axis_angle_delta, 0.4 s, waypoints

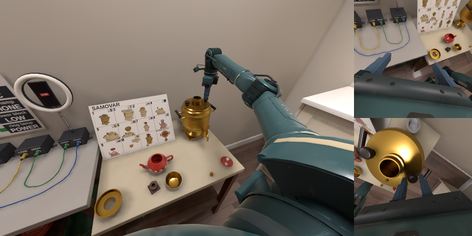R 536 -533 276, 1 0 -100, 53 -85 0, 31. L 389 353 316, 53 -48 -70, -67 -74 0, 110. Base. Camera 103 -48 570, 68 -44 -58, -55 -84 0

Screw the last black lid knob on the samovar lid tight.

right position: 0.0 0.0 -0.6; rotation: -0.01 -0.01 1.00 55.7
left position: 0.0 0.0 0.0; rotation: 0.21 -0.81 -0.55 0.3
base: 0.0 0.0 0.0
